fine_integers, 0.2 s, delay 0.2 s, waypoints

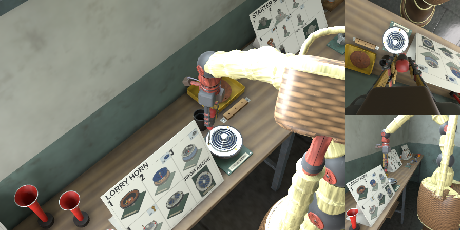R 521 162 249, -1 2 -100, -75 66 2, 30. Base. Camera -312 505 1552, 56 -14 -82, -34 -94 -7
52133,16192,24939,12877,-28595,-385,3011,0,0,0

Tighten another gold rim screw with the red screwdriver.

52163,16169,25451,12438,-28880,-396,34,-37,23,-2
